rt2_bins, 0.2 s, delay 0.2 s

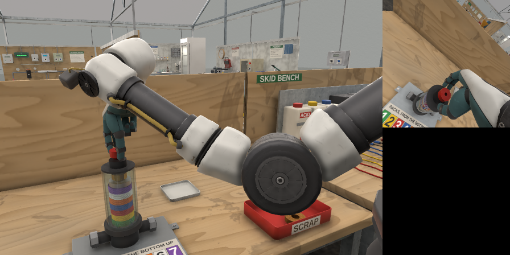R 617 -211 219, 0 0 -100, 80 -60 0, 42, tips 14 18 124, 24 75 125, 6 75 125, -10 40 63, -21 38 57. Base. Camera 227 232 413, 41 -88 -24, -91 -41 -1

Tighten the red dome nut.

0 128 127 127 128 127 213 144 128 128 128 128 128 128 128 128 128 128 128 129 127 128 129 128 128 128
